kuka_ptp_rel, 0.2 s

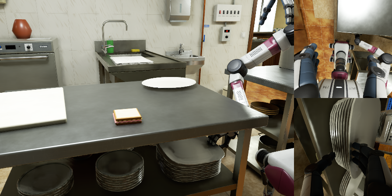R joints 52 34 73 87 -13 55 -68, 549 -189 91, 75 0 -66, 66 0 75, 42, tips 0 -29 145, 23 32 147, 0 31 147, -23 33 148. L joints 137 11 82 80 131 98 -21, 460 -3 725, 0 0 -100, 0 -100 0, 126, tips 0 76 145, 23 -74 147, 0 -74 147, -23 -74 147. Torso joints 214. Camera 1223 732 701, -28 -91 -30, -95 30 0

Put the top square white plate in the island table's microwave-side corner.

R: PTP_REL {A1 -0.24, A2 0.50, A3 -0.34, A4 1.25, A5 -0.52, A6 0.93, A7 0.35}
R: GRIP(26.9)
R: SET_index({index_x 0.0, index_y -1.6, index_z -0.9})
R: SET_middle({middle_x 0.0, middle_y -1.6, middle_z 0.2})
R: SET_ring({ring_x 0.0, ring_y -1.5, ring_z -0.5})
